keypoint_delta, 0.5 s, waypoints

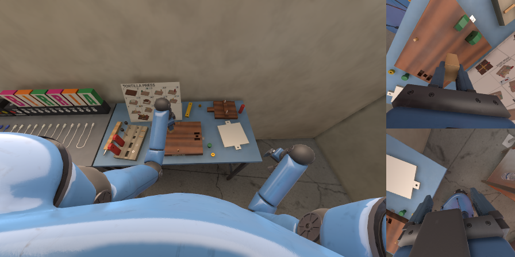R 432 670 218, 15 97 19, 66 5 -75, 94. L -149 693 458, 1 100 10, -54 -8 84, 29. Base. Camera 870, 0 84 54, 100 0 0

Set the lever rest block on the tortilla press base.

R500500500 L646530516521506455474498497 B500500500
